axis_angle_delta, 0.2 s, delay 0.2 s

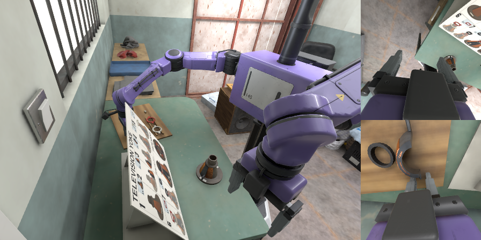R 604 -323 25, 0 0 -100, 1 100 0, 26. L 550 300 281, 0 0 -100, 0 -100 0, 94. Base. Camera 813 385 638, -48 -66 -58, -84 54 7

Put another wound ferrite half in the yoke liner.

right position: 0.0 0.0 0.0; rotation: 0.12 -0.94 -0.31 0.1; gripper: 0.1
left position: 0.0 0.0 0.0
base: 0.0 0.0 0.0
